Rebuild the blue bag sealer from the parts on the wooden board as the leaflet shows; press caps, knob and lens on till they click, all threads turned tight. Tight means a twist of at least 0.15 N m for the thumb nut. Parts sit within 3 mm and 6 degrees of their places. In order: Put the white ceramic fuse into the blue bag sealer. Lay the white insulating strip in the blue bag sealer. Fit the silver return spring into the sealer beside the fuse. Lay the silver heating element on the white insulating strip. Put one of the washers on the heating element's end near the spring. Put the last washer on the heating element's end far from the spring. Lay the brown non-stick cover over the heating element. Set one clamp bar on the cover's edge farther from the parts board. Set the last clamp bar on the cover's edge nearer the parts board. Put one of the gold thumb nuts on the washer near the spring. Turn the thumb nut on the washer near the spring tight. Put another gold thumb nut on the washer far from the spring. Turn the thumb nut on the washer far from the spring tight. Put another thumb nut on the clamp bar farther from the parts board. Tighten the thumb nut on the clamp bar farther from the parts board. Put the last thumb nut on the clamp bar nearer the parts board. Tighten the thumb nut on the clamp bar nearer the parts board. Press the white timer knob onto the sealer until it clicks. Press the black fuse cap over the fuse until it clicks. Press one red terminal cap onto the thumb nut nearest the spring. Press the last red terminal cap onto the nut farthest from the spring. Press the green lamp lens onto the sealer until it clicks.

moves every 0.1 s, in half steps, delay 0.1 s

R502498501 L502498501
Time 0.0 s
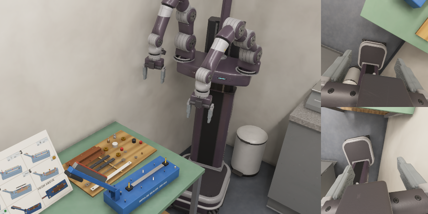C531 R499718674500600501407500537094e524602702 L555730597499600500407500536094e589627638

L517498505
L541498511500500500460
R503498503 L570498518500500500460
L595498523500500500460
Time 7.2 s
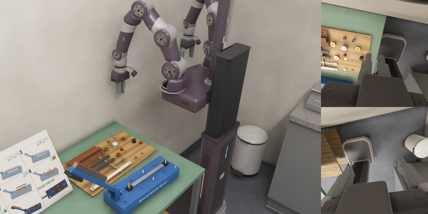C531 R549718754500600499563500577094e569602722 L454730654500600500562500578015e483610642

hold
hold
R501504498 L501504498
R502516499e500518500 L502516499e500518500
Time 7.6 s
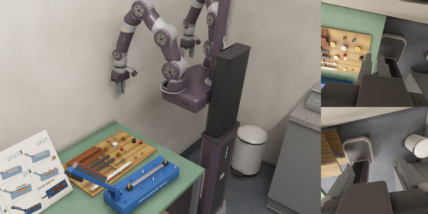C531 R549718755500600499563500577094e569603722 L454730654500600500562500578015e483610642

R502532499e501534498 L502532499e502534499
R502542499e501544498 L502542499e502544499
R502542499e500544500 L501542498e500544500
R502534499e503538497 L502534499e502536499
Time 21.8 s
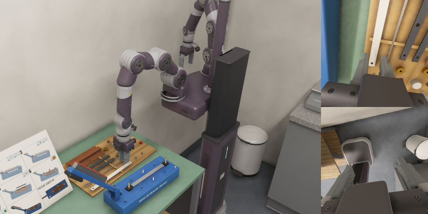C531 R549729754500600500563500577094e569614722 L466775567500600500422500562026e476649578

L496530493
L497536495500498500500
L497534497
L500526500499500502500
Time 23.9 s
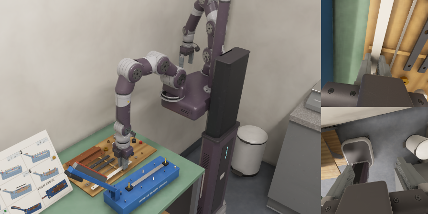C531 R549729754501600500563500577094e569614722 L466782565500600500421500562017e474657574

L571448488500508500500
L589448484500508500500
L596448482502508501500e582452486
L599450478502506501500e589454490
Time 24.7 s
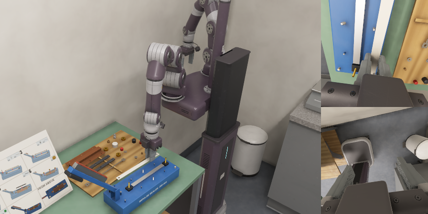C531 R550729754500600500563500577094e569614722 L501762558499600500427500568017e503637571

L546500483501498498500
L523506490
L507502496500498500500
hold
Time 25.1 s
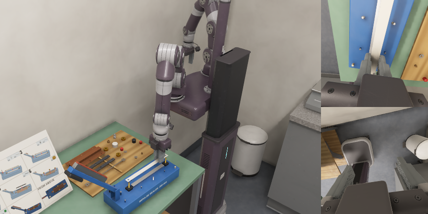C531 R550729754500600500563500577094e569614721 L509762555500600500426500568017e512636570

hold
hold
L502504501
L502508499
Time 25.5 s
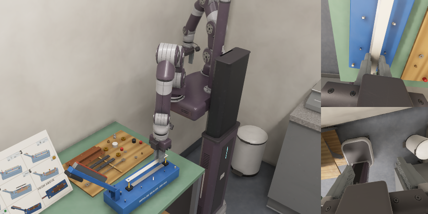C531 R550729754500600500563500577094e569614721 L509762555499600500426500567017e512636570

L503508497
L505508497
L502508499
L502508501
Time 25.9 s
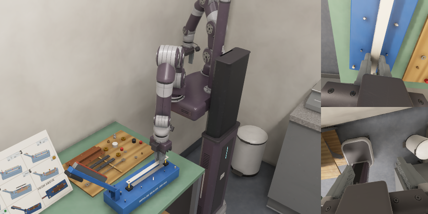C531 R549729754500600500563500577094e569614721 L510764554499600500426499567017e512638568

L500504500498498499500
L502502501500496500500
L499502502500498500500
L499500502500502500500
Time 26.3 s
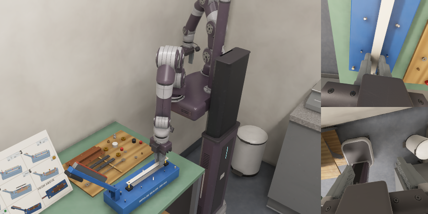C531 R549729754500600499563500577094e569614721 L510765554499600500425500566017e512639567

L499500502500504500500
L499500504500504500500
L501500502500500500500
L501500502
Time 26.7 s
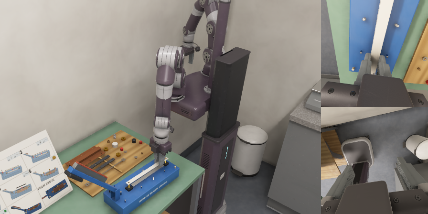C531 R550729754500600500563500577094e569614721 L509766554499600500427500568017e512640567

hold
hold
L499510502
L499522502
L500526500
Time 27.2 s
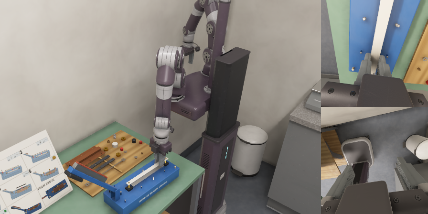C531 R550729754500600500563500577094e569614721 L509767554500600500426500568017e512641567

L501520498
L501512502
hold
hold
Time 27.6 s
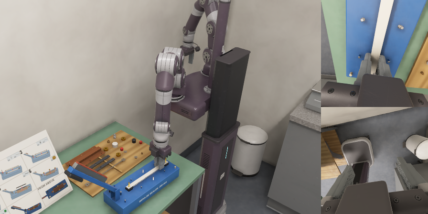C531 R549729754500600500563500577094e569614721 L509771554500600500426500568017e512645565

L500498500500498500500
hold
hold
L499498502500500500507
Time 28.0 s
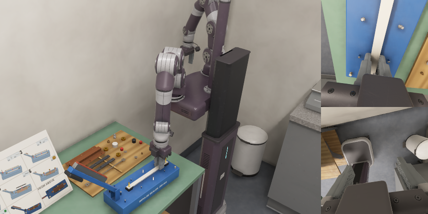C531 R549729754500600500563500577094e569614721 L509771554500600500426500567017e512645565

hold
L499496502
L494484509
L482472520
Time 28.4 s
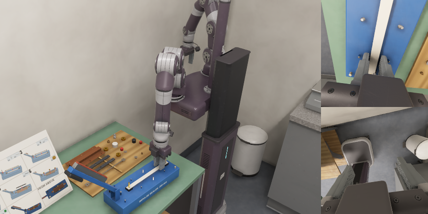C531 R549729754500600500563500577094e569614721 L509771554500600500426500567024e511645565

L462472542
L443482560
L429492573
L425500575
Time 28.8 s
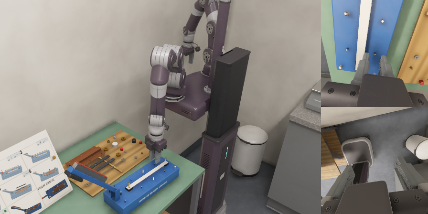C531 R550729754500600500563500577094e569614721 L502767562500600500426500567024e505640571

L424504577
L424506577
L426506578
L427506580
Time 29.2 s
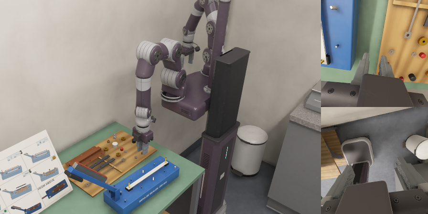C531 R549729754500600500563500577094e569614721 L486768578500600500426501567024e491641585

L429506583
L432508586
L432508586
L436506589502500501500
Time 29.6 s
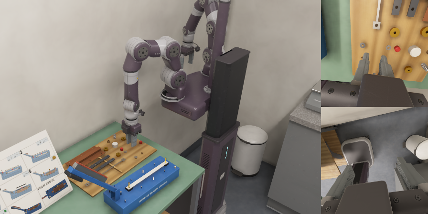C531 R549729754500600500563500577094e569614721 L472770595500600499426501567024e479643600

L435506591
L436508589
L437506585
L440506579
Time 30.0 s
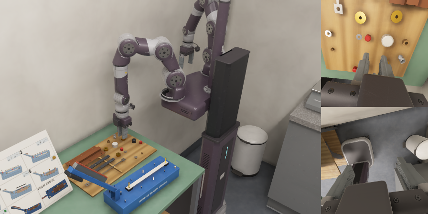C531 R549729754500600500563500577094e569614721 L459772614501600499426501567024e466645615

L455504563
L468502545
L481498524
hold
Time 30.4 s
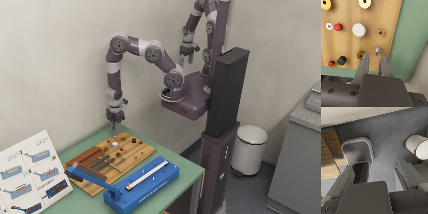C531 R549729755501600499563500577094e569614721 L449773627501600500426501567024e458646627

hold
hold
hold
hold
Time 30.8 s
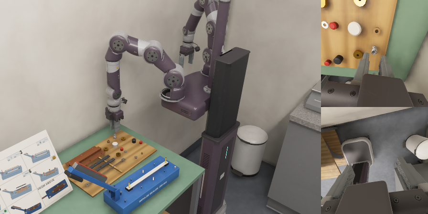C531 R549729754501600499563500577094e569614721 L448773628500600500426500567024e457646628

L501498498
hold
L501498498
hold
hold
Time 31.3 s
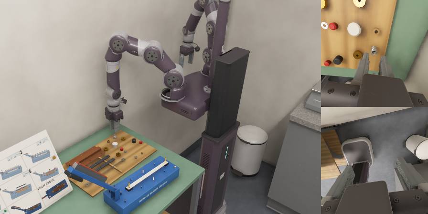C531 R549729754501600499563500577094e569614721 L448773628500600500426500567024e457646628

hold
L504514499
L506530500
L504536499
L502532499
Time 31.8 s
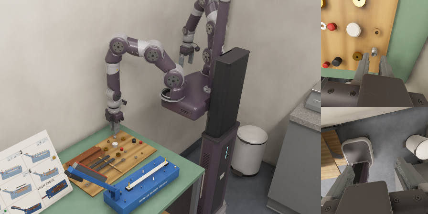C531 R549729754501600499563500577094e569614721 L448776628500600500426500567024e457650627

L502526499
L502518501
L500508500
hold
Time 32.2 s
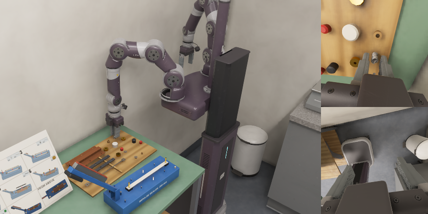C531 R549729754501600499563500577094e569614721 L448783628500600500426500567024e457656627

hold
L502498499500500500497
hold
L502498501500500500497
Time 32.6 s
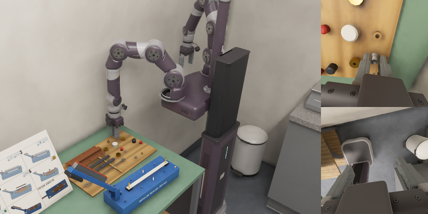C531 R549729754501600499563500577094e569614721 L448783628500600500426500567021e457656627

hold
L502498501500500500497
hold
L502498499499500502497
